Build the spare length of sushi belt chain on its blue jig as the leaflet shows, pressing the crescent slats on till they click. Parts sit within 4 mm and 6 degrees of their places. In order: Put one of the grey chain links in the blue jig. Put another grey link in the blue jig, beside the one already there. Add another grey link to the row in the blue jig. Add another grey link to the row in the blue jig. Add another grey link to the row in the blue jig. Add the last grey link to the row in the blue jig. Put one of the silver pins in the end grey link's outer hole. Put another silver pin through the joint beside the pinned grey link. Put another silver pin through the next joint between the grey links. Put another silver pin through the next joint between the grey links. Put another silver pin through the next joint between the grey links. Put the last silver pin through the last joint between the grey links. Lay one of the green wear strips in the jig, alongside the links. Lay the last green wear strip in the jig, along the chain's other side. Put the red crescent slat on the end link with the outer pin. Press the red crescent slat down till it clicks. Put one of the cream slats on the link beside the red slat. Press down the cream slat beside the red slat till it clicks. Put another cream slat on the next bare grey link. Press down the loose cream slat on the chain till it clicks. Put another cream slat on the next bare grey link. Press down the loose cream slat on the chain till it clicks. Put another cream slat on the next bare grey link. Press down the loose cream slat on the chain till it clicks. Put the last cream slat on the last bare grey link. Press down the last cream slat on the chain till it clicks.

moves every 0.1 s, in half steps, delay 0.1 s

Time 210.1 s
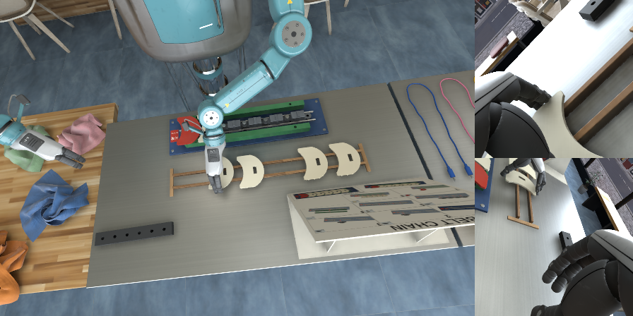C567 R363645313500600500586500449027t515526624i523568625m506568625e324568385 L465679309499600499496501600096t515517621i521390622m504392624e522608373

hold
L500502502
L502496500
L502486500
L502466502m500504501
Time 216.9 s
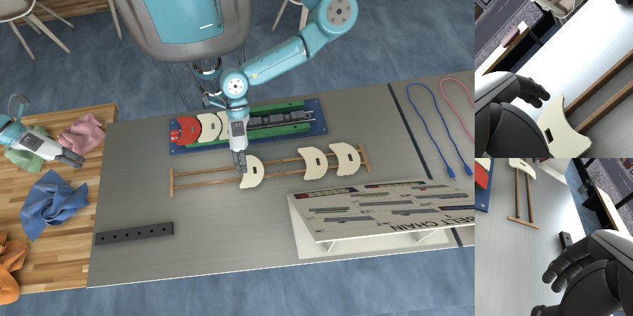C567 R363645313500600500586500449027t515526624i523568625m506568625e324568385 L487666316500600501490499600096t516520618i521386619m504385620e546600376

L515546465
L505532488
L500512498
hold
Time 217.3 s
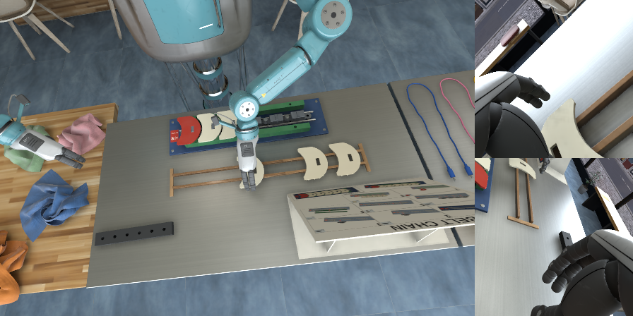C567 R363645313500600500586500449027t515526624i523568625m506568625e324568385 L490673309500600500490500600096t515521618i521386619m504385620e543602376

hold
L500508500
L502516500
L502524500
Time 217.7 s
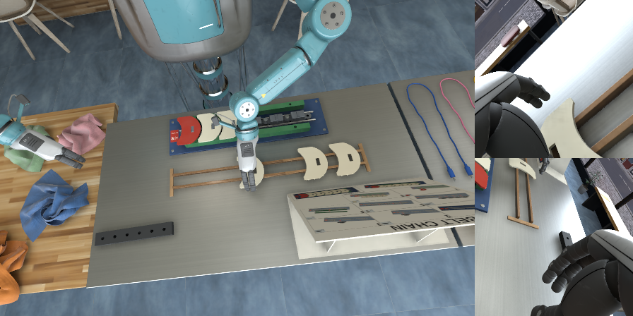C567 R363645313500600500586500449027t515526624i523568625m506568625e324568385 L490674309500600500490500600096t515521618i521386619m504385620e543603377

L500526500
L498524500
L500518500498502500500
L500510500
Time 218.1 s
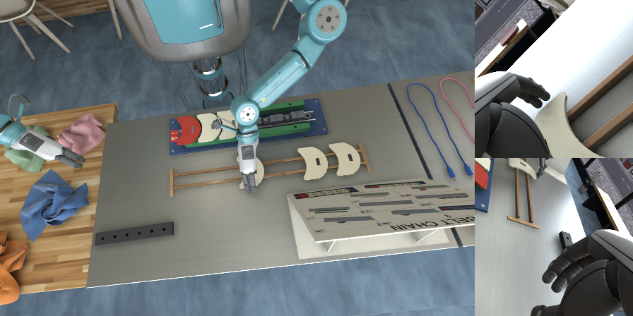C567 R363645313500600500586500449027t515526624i523568625m506568625e324568385 L490679309500600500490500600096t515521618i521386619m504385620e541605377

L502504500500500500500
L500500500
hold
hold
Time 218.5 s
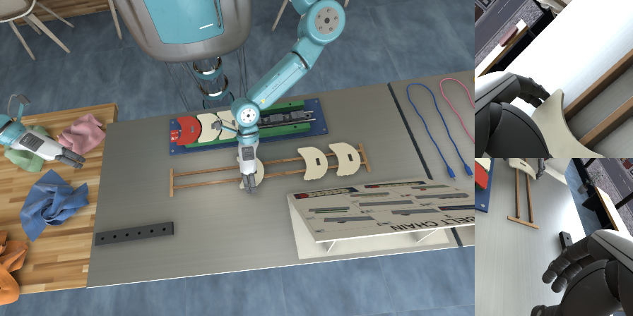C567 R363645313500600500586500449027t515526624i523568625m506568625e324568385 L490680309500600500491500600096t515521618i521386619m504385620e541605377

Lt500496502i500502502m500505503
hold
Li500503502m500505503
Lt500497502i500505503m500505503
Lt500497502i500505503m500505502
